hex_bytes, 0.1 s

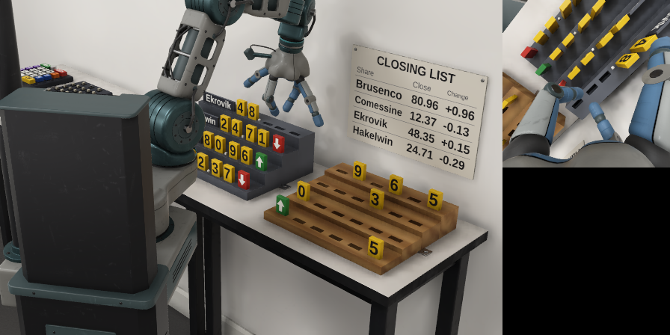R 79 630 1752, -11 99 12, 71 0 70, 21, tips 0 -20 157, 124 0 138, 0 20 157, -124 0 138. Base. Camera 764, 0 41 91, 100 -1 0

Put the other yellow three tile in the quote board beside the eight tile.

6D07D080E7FB7DB7FDDE3800800800800800800800800800800800800800800800
